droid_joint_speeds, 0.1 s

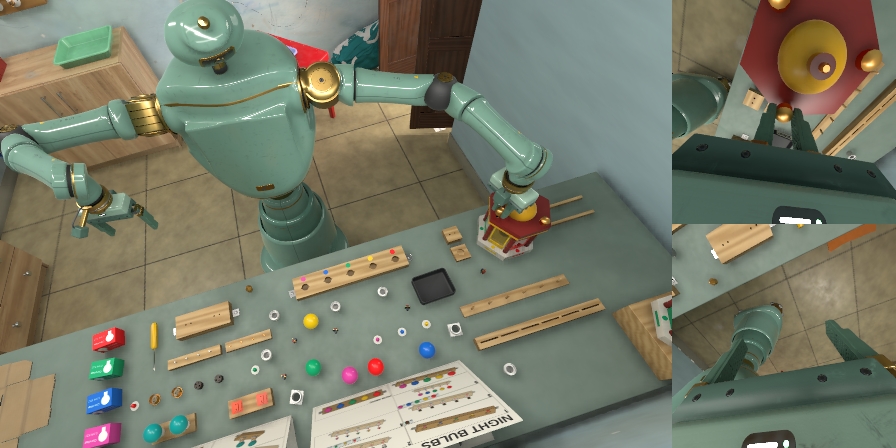R joints 132 76 -110 132 -113 117 -164, 337 -320 309, -1 0 -100, 0 -100 0, 110. L joints 60 81 -51 63 119 -109 130, 389 676 195, 0 1 -100, 90 43 0, 22. Torso joints 338. Base. Camera 858 261 1042, -51 -4 -86, 11 99 -11

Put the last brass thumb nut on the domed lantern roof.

[0.00, 0.00, 0.00, 0.00, 0.00, 0.00, 0.00, 0.00, -0.02, 0.02, -0.01, 0.03, 0.01, 0.02, 0.00, 1.00, 0.000, 0.000, 0.000, 0.00]
